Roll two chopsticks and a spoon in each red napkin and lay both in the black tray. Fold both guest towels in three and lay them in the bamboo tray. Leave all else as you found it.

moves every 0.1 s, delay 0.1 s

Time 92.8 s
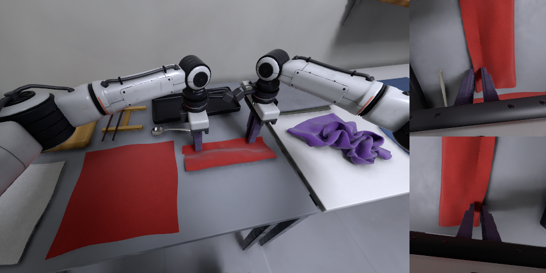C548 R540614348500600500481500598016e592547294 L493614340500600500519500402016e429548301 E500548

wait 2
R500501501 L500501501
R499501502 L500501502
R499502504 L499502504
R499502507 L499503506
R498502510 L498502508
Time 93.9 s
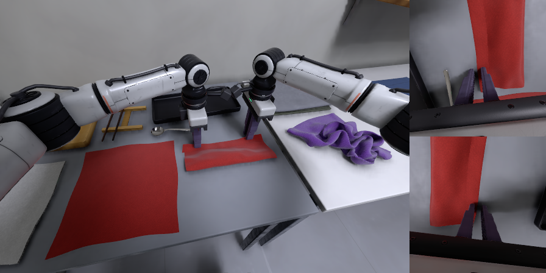C548 R539615354500600499481500598016e587547296 L492615345500600500519500402016e431548301 E500548

R499485507 L496490508e500491501
R499482505 L495485506
R499481503 L494481506
R500485502 L491482506500498500500
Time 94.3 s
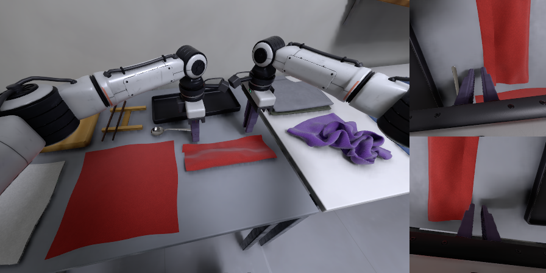C548 R538607357500600500481500598016e584542298 L490609348500600500519500402016e432543301 E500548

R500490501 L487485506500495500540
L481489507501491500500
L477492508501488500500
R498500497 L474495508501487500500
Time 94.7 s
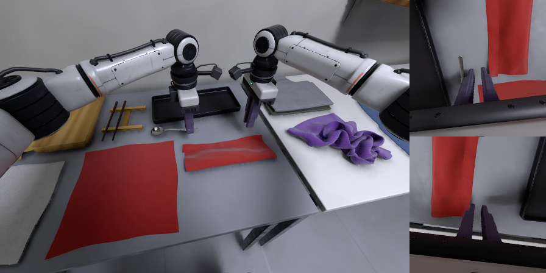C548 R538604358500600500481500598016e584541298 L483603351500600501528501404030e426541301 E500548

R496500493500500500540 L473496509501486500500
R494500489500500500540 L472496509501485500500
R492500485500500500540 L471496509501485500500e483497496
R490500483500500500540 L471497509501485500500e485495497
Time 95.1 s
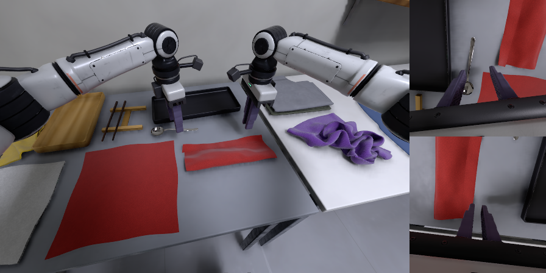C548 R536604354500600500481500598030e586541297 L471601355500600503549502413056e419540299 E500548

R489500482500500500539 L472497509501485500500
R489501481 L472496509501486500500
R489500481 L472496509501486500500
R489500481 L472497509501485500500
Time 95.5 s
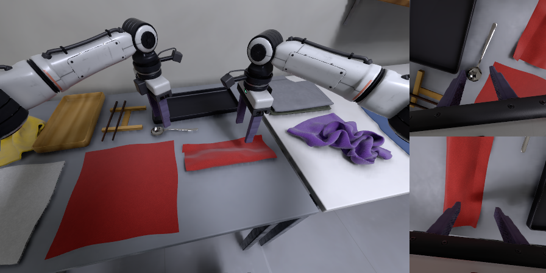C548 R531604346500600501481499598080e588542296 L459600359499600504567503426056e412539297 E500548

R489500481 L472499509501485500500
R490500481 L473501508501485499500
R490500482 L474502507501485499500
R490500482e501497500 L474502506501486500500
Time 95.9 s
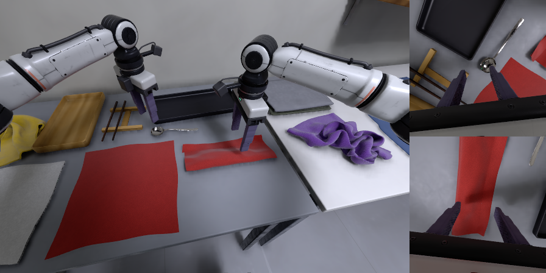C548 R527604338500600501481499598080e589543296 L448599363499600505581504441056e409540296 E500548

R490500483e499496501 L475503506501486500500
R492500487e500499500 L475504507501485499500
R495500491e499503500 L475504507501485499500
R497500496e499503500 L474504506501486499500
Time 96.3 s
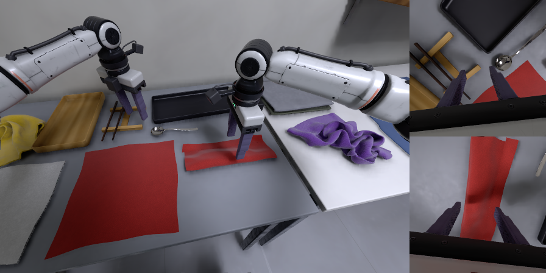C548 R523603331500600501481499598080e589542296 L437600366499600506592503461056e405540294 E500548

R499500499e500500500 L475504506501486499500
L475504506501485499500
R500500500 L475503506501485499500
L474503507501485500500
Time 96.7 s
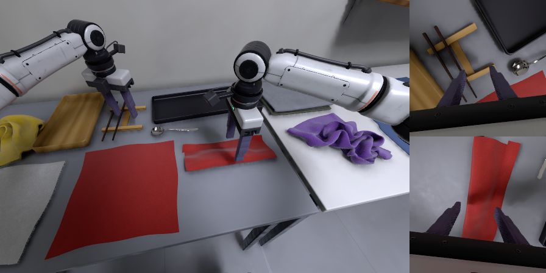C548 R522604330500600500481500598080e589543296 L424602369499600507599502485056e401541292 E500548

L475504507501486500500
L478503506501487499500
L480502505501489499500
L486502503501492500500
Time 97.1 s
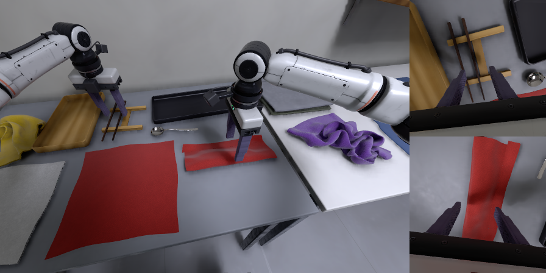C548 R522604330500600500481500598080e589543296 L413604371499600508600500506056e401541292 E500548

L492501502500495500500e500497499
L496500501e501496501
hold
hold
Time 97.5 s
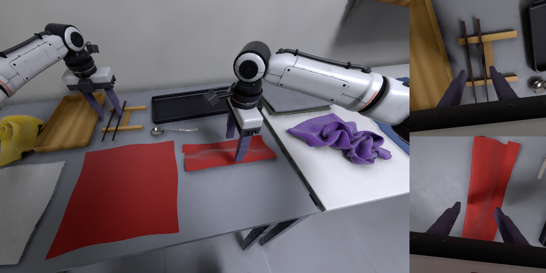C548 R522604330500600500481500598080e589543296 L410604372499600508599500513056e401541292 E500548

hold
R500501500500500500492 L500501500
R500504499 L500503501
R500508499 L500506501
R501512498 L500508500
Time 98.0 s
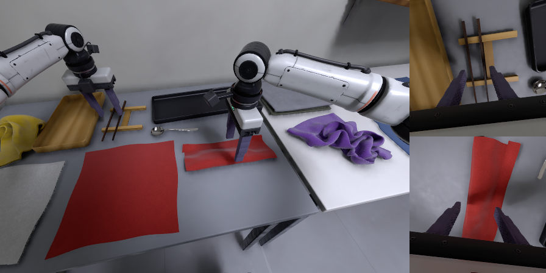C548 R522604330500600500481500598080e589543296 L410605372499600508599500512056e401541292 E500548

R501514498 L500510500
R500515499 L500510501
R500514499 L500511501
R500512499 L500511501
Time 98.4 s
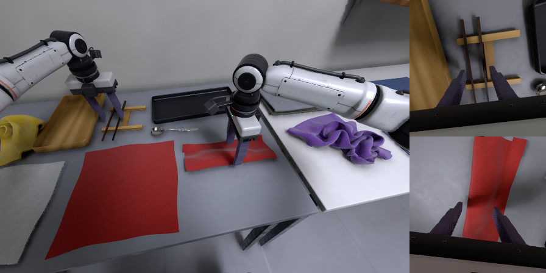C548 R522610330500600500481500598072e589546296 L410609372499600508599500512056e402543292 E500548

R500510500 L500510501
R500508500 L500508501
R500506500 L499506501
R500504500 L499504500
